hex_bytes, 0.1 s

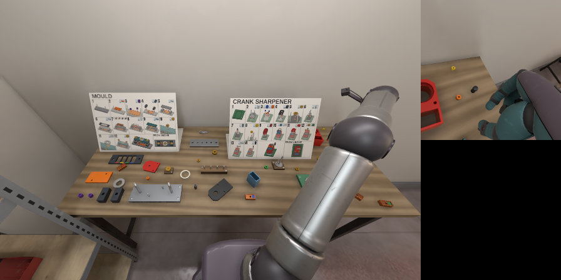R 642 476 563, -5 100 5, 80 1 60, 8, tips 15 30 125, 16 63 126, 6 43 74, -10 40 66, -21 39 60. Base. Head 0 45. Camera 1418, 0 71 71, 100 0 0

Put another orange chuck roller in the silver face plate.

8398899028037FB847EA7800800800800800800800800800800800800800800800800800800800800
